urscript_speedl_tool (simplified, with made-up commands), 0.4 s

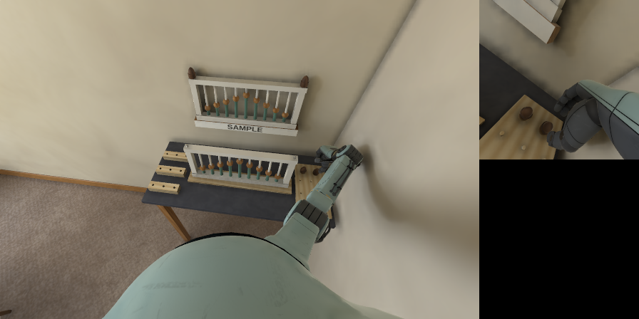R 403 805 579, 0 100 0, 13 0 99, 46, tips 20 24 149, 31 88 150, 9 88 150, -14 48 80. Base. Head -9 53. Camera 1687, 0 79 61, 100 0 0

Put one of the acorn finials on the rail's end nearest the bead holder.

speedl(in_tool([0.000, 0.000, 0.014, 0.00, 0.01, 0.00]), a=5)
rq_move(154)
set_thumb([0.000, 0.000, 0.000])
set_index([0.000, 0.000, 0.000])
set_middle([0.000, 0.000, 0.000])
set_ring([0.000, 0.000, 0.000])
set_base([0.000, 0.000, 0.000])
set_head([0.00, 0.00])
